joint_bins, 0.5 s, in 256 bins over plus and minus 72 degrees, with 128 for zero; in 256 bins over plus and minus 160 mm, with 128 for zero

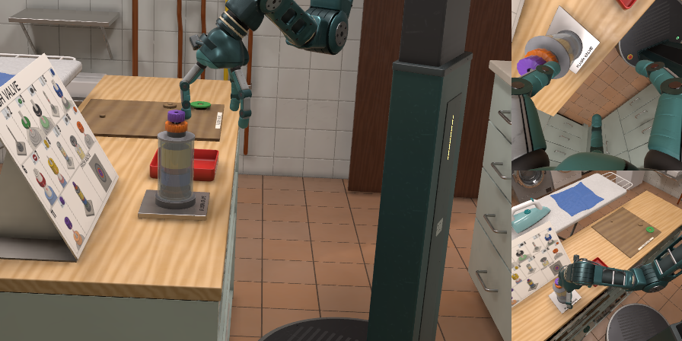R joints -84 15 105 -28 -91 -140, 172 409 192, 0 0 -100, -80 -60 0, 118, tips 0 -65 153, 59 34 153, -59 34 153. Torso joints 786. Base. Camera -610 1795 618, 43 -84 -32, -88 -46 4

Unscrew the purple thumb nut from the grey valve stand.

133 133 121 130 132 126 210 128 126 127 128 128 128 128 128 128 128 128 128 128
